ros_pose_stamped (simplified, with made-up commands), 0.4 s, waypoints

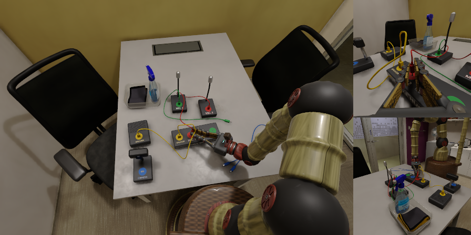R 433 122 86, 46 86 -20, 88 -47 -1, 12. Base. Head 3 58. Camera 44 194 855, 53 3 -85, 5 -100 0
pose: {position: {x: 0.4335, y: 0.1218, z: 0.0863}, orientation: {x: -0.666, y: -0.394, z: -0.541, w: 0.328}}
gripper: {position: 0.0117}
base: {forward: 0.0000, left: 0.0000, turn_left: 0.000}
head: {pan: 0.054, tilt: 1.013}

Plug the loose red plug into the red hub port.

pose: {position: {x: 0.4335, y: 0.1232, z: 0.0788}, orientation: {x: -0.667, y: -0.394, z: -0.541, w: 0.328}}
gripper: {position: 0.0005}
base: {forward: 0.0001, left: -0.0001, turn_left: 0.000}
head: {pan: 0.051, tilt: 1.013}
